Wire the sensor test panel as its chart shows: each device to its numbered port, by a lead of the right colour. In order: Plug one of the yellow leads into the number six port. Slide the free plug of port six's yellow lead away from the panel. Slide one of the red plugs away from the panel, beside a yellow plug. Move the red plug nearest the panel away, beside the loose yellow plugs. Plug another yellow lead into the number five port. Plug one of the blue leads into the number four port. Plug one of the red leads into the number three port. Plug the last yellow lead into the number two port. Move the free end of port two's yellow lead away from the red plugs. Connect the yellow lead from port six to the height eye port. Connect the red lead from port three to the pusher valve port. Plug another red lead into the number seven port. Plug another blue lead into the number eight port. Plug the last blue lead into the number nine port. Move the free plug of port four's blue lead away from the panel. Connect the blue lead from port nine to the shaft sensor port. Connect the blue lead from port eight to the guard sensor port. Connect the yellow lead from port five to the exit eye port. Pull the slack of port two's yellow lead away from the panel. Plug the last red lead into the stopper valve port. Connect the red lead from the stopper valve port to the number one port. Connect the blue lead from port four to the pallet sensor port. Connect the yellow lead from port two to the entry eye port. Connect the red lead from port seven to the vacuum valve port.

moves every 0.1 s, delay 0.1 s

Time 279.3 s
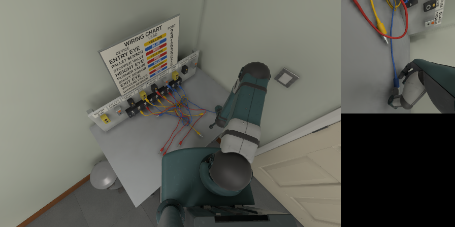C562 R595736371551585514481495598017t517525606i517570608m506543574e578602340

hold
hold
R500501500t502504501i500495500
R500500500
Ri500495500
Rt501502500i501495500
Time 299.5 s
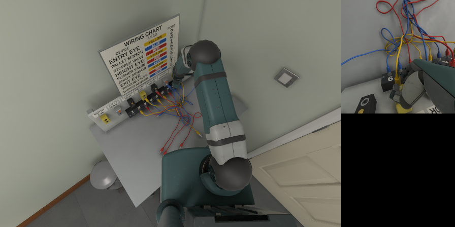C562 R517701423514552584466582454003t519534606i518558608m506546563e528581339

Rt499509496i501491495
Rt499510496i501490495
hold
R499500503t500512494i502488493
R498500505t500518490i503483489m500499501
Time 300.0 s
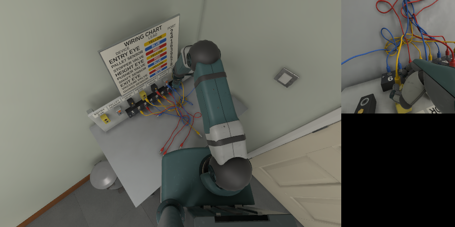C562 R517701423514552584466582454003t519534606i519558608m506546563e528581339

R496499508t501519489i504481488
R494499510
R493499511m500500499
R494498509500500500500
hold
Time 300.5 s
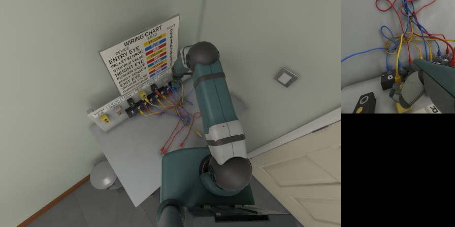C562 R515701425514553584466582454001t521535605i519558607m506545563e527582339

R496498506
hold
hold
R498498503t499513493i502486492
R500498501t500504498i501495498
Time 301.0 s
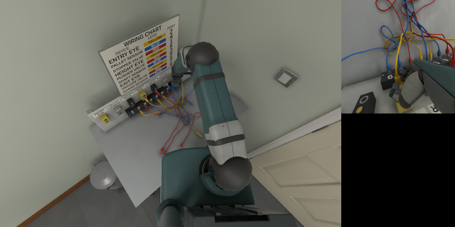C562 R515701425514553584466582454001t521535605i519558607m506545562e527583339

Rt500499500i499501500
Rt500497501i498503500
Rt499494501i499506499m500500501
Rt497493500i499507499m500499505
R502500500t497496501i499506500m500498507
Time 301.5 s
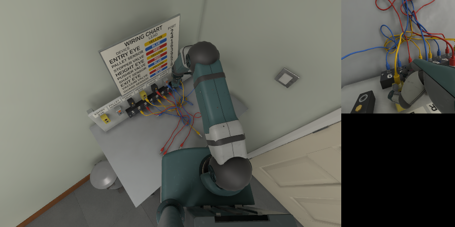C562 R516701425514553584466582454007t521531606i519562608m506545563e528582339

Rt497498500i499502500m500499507
R502500500m500500506
R502500499t499500500m500501504
R501500499m500501503
hold
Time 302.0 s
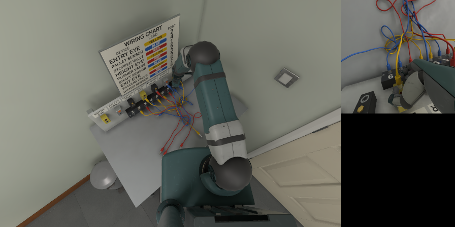C562 R517701425514553584466582454013t518527606i517567607m506543573e528582339

Rm500500501
hold
R499497498t500505500i501496500
R497493494
R497488488t500503500i500498500
R498484483500501501500t500501499i500499499
R501482480500506503500t500504498i500495498m500500497
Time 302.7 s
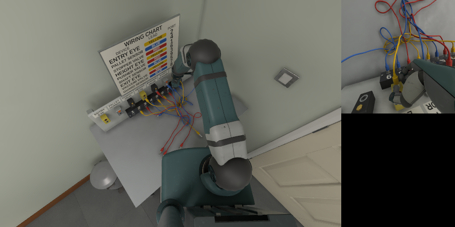C562 R516698422514553584466582454007t518531606i518564607m506544574e528578337

R504483478500513506500t500508496i501492496
R506486476500521510500t500499500i500500501m500500501
R507491475499528513500t500502500i500498500m499500500
R507494474499532516500t500496503i499503503m500500502
R508495475499534517500
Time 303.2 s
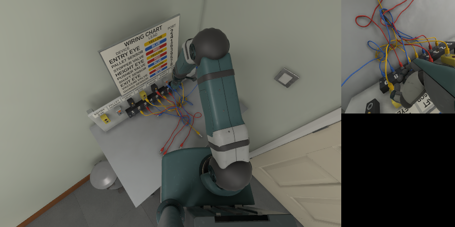C562 R518690410530556577443575468002t518535605i518560606m506544573e529566331

R508496475499535518500
R508497475499536519500m500500501
R507497474499536520500
R507497474499536520500
R505498476499535520500
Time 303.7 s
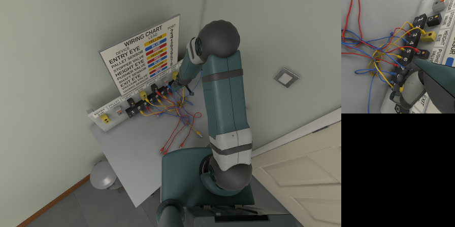C562 R523689396550569552416553510005t518532606i518561608m506543574e531559325

R502500477499535521500
R499503478499535522500
R495505479499534523500
R492506480499533523500
R491507480499533524500
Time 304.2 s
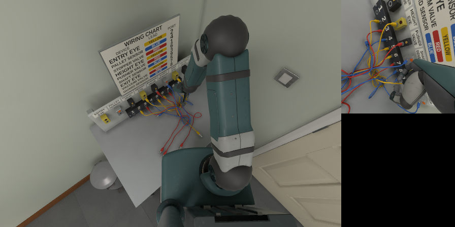C562 R523690381539591517429517569005t518532606i518561608m506543574e533555322

R491508481499533524500
R490508481498532525500
R490508480498531525500
R490508479498531526500
R490509479498530526500
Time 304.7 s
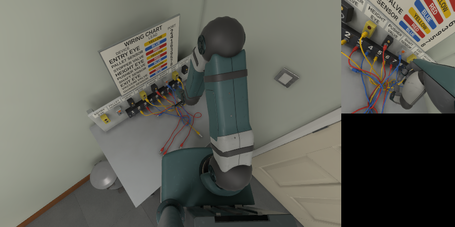C562 R517694370499600502478498598005t518532606i518561608m506543574e532556323

R490510481497529527500
R490512482497529528500
R490514484496529528500
R490515485496528529500
R490516486496528530500
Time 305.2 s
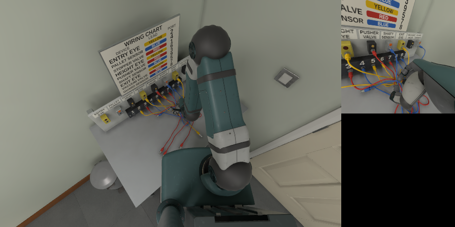C562 R510699361457590509528504596005t518532606i518561608m506543574e527565329

R490517487495527530500
R490518488494526530500
R491518489494525531500
R491518491494524530500
R493518496493522529500
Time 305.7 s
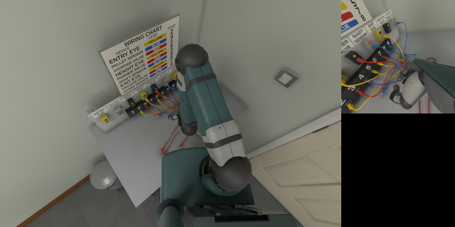C562 R504707355425558532560538571005t518532606i518561608m506543574e518584337

R496518502493521527500
R499518510494520524500
R501518517494517519500
R501517520496513514500
R501514519497509509500
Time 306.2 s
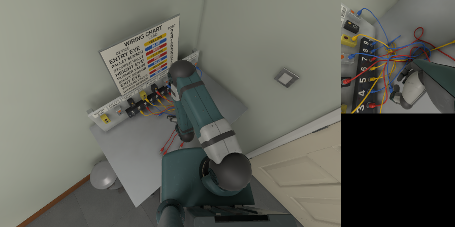C562 R501716358423523560553576539005t518532606i518561608m506543574e513601340

R501512516498506505500
R500509513
R500505509
hold
hold
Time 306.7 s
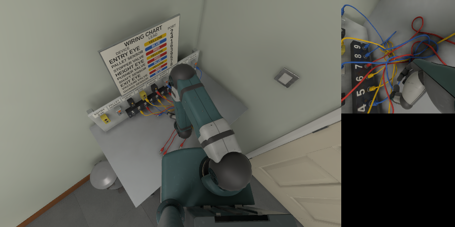C562 R501722366427517567548581532005t518532606i518561608m506543574e514605341

hold
hold
R500500500
R499500501
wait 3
R497502504
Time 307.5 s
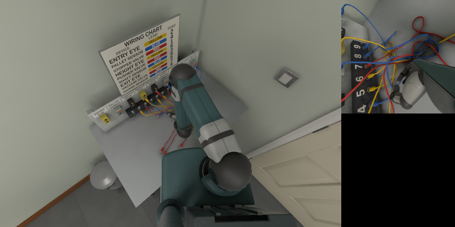C562 R501722367427517567549581532005t518532606i518561608m506543574e514605341

R494505508
R492506511500499500500
R492505511
R492504510500499500500
R492503508500499500500
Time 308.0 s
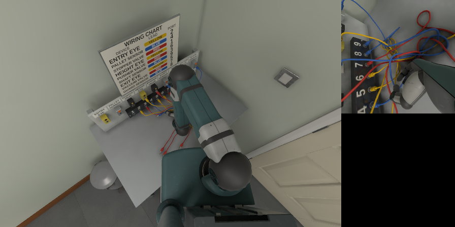C562 R498724370427517566548581532005t518532606i518561608m506543574e514606341

R492502506500499500500
R493501505500499500500
hold
R499500501
hold
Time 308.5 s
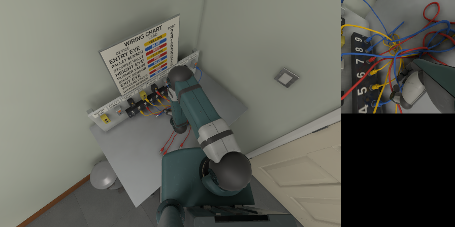C562 R494725374426517565547581533005t518532606i518561608m506543574e512607340

hold
hold
hold
Rt500505500i501495500
hold
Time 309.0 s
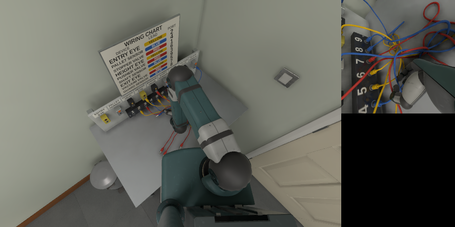C562 R494725374426517565548581533005t518532606i518561608m506543574e512607340

Ri501495500
Ri500495500
Rt500501500i500495500
Rt500496500i501495499
Ri501495499
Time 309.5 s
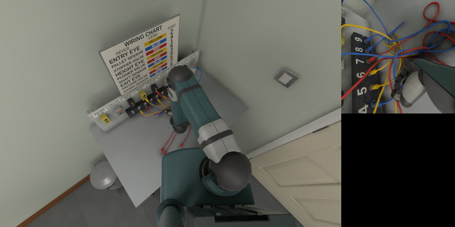C562 R494725374426517565548581533000t518537607i519553608m506543574e512607340

Ri501495499
Rt500502499i500499499
Rt500506498i500497498m500500498
Rt501509496i501495496m500500497
Ri501494496m500500497
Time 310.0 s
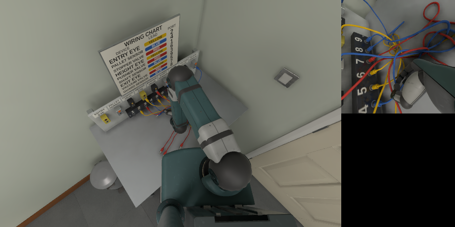C562 R494725374426517565548581533000t518536606i519550608m506543573e512607340

Rt500508497m500500497
Rm500500497
Rt500508496m500500497
Rt500508496i499493495m500500497
Rm500500497
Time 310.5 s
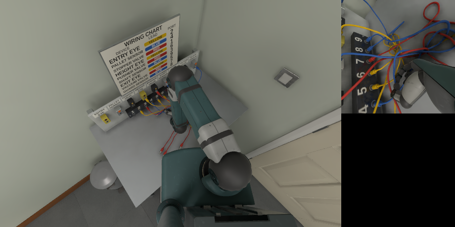C562 R494725374426517565548582533000t519536606i522550608m506544568e512607340

R501500499m500500497
R503499495m500500497
R505498491
R506497486m500501498
R506497482
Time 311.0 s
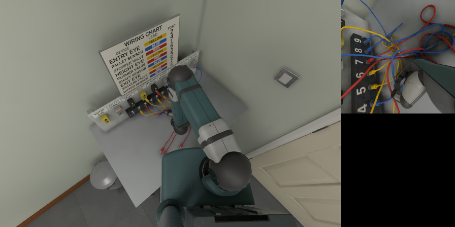C562 R495724371426517565548581533000t518536606i519550608m507544564e512607340

R504497479500499500500m500501499
R502497476500498500500
R500498473500497500500
R498498471500496500500
R496499471500496500500
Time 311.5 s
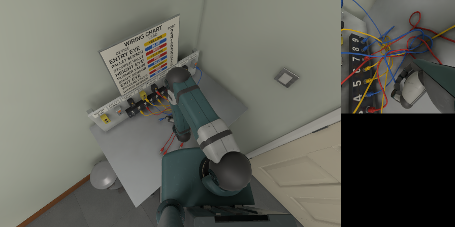C562 R497723359424518562547581534000t518537606i519550608m507545563e510608339

R494500471500495501500
R492501471501494501500
R490501472501493500500
R489503472500493500500
R489503474500493500500
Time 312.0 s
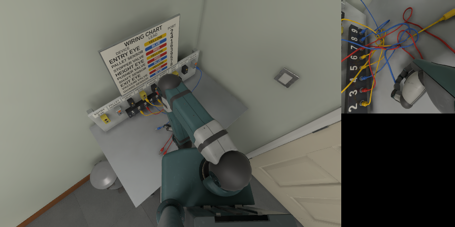C562 R493723343417517554543581540000t518537606i519550608m507545563e503613336

R490504476500493500500
R491506479500494500500
R492507483500495501500
R494506487500496500500
R496504492500497500500
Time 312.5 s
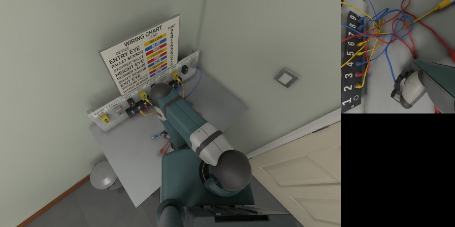C562 R488726332412517545538582544000t518537606i519550608m507545563e494619330

hold
hold
hold
hold
hold
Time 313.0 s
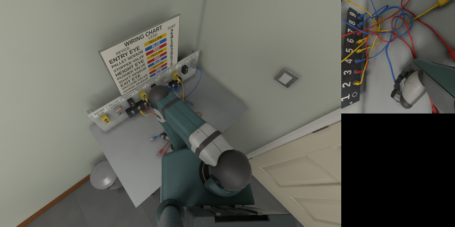C562 R487727330411517543537581544000t518537606i519550608m507545563e493621329

R499500500
hold
hold
hold
Rt501507497i501494496m500500501
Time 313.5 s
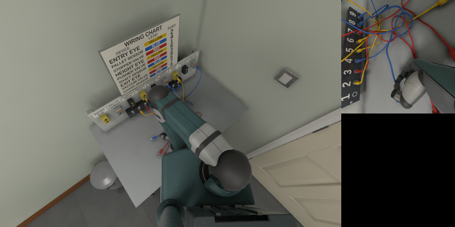C562 R487727330411517543537582544000t518537606i519550608m507545563e493621329

Rt500502498i500502498m500498503
Rt500496500i499510500m500500506
Rt500493501i498513500m500499506
Rt500493501i498511501
Ri499505500m500500502
